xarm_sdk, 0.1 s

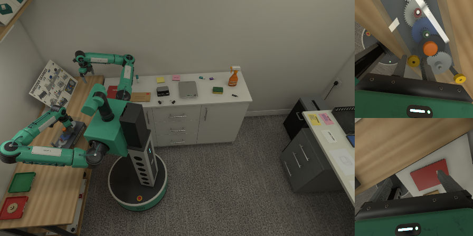R 457 -463 214, 1 0 -100, -8 -100 0, 110. L 397 13 138, 0 0 -100, 80 -60 0, 34. Base. Camera -552 720 1406, 13 -60 -79, -98 -20 0
right.set_servo_cartesian([457.1, -463.0, 214.1, -179.9, -0.3, -4.4])
right.set_gripper_position(850)
left.set_servo_cartesian([397.0, 13.3, 138.4, 179.8, -0.2, 53.1])
left.set_gripper_position(262)
base.move(0.0, 0.0, 0.0)

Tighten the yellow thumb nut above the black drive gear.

right.set_servo_cartesian([457.1, -462.8, 214.3, -179.9, -0.3, -4.4])
left.set_servo_cartesian([396.9, 13.6, 138.9, 179.7, -0.1, 53.6])
base.move(0.0, -0.1, 0.0)
